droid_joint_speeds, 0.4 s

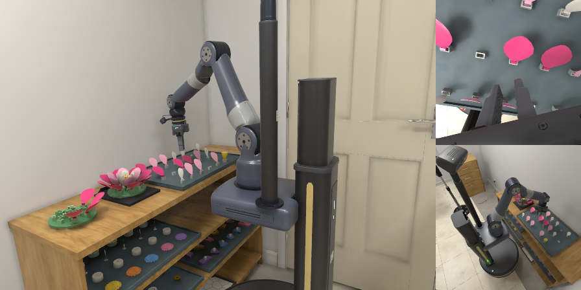R joints 14 36 84 -2 63 -41, 502 -118 132, -5 -2 -100, 47 -88 -1, 20. Torso joints 478. Base. Camera -408 998 468, 52 -82 -22, -85 -52 -4

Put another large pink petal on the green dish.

[0.37, 0.22, -0.24, 0.03, 0.07, 0.70, 0.82, 0.000, 0.000, 0.000, 0.000]
